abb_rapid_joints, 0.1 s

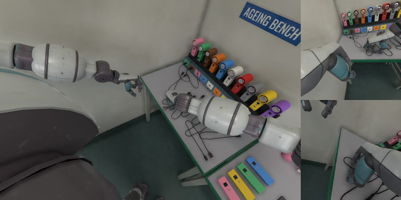R joints 74 17 -106 95 21 -46 67, 578 192 -1, 7 6 -100, 75 66 9, 9, tips 24 37 132, 26 79 135, 9 54 93. L joints 50 86 -78 116 56 -15 45, 485 387 95, -3 -35 -94, -99 13 -2, 11, tips 21 -36 154, 23 -80 155, 9 -54 93. Torso joints 555. Base. Camera 106 39 743, 48 31 -82, 54 -84 0
T_ROB_R: MoveAbsJ [73.9,17.3,-105.6,94.7,20.6,-45.9,67.3], vmax, fine, tool0;
T_ROB_R: g_MoveTo 8.6;
T_ROB_R: Set_thumb [23.9,37.5,132.3];
T_ROB_R: Set_index [26.2,78.6,135.1];
T_ROB_R: Set_middle [8.6,54.4,92.6];
T_ROB_L: MoveAbsJ [50.1,86.3,-78.4,116.1,56.5,-15.4,45.3], vmax, fine, tool0;
T_ROB_L: g_MoveTo 11.2;
T_ROB_L: Set_thumb [21.3,-35.6,153.5];
T_ROB_L: Set_index [23.2,-80.5,154.7];
T_ROB_L: Set_middle [8.8,-54.0,92.8];
Set_torso [554.6];
Set_base [0.0,0.0,0.0];

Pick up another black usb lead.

T_ROB_R: MoveAbsJ [73.5,17.1,-105.6,93.9,20.2,-45.5,67.3], vmax, fine, tool0;
T_ROB_R: g_MoveTo 5.2;
T_ROB_R: Set_thumb [23.9,40.6,133.3];
T_ROB_R: Set_index [26.2,75.6,135.1];
T_ROB_R: Set_middle [8.6,54.8,92.9];
T_ROB_L: MoveAbsJ [50.2,86.2,-78.5,115.9,57.1,-15.4,44.7], vmax, fine, tool0;
T_ROB_L: Set_thumb [21.2,-35.5,153.2];
T_ROB_L: Set_index [22.7,-80.0,154.8];
T_ROB_L: Set_middle [8.8,-54.0,92.9];
